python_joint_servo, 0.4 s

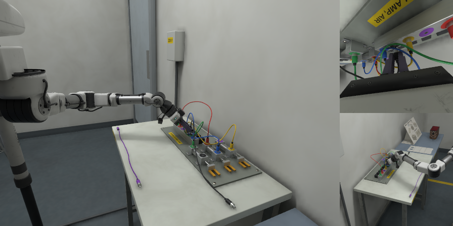R joints -68 77 89 97 -72 -47 -9, 882 109 931, 66 -28 -70, 37 93 -2, 12. Torso joints 676. Base. Camera 431 -699 1335, 37 87 -33, 92 -38 1
arm.servo_j([-1.194, 1.350, 1.554, 1.699, -1.259, -0.820, -0.158])
arm.gripper.move(0.012)
torso.move(0.676)
base.move(0.000, 0.000, 0.000)

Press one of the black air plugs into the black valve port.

arm.servo_j([-1.194, 1.313, 1.577, 1.684, -1.228, -0.797, -0.147])
arm.gripper.move(0.000)
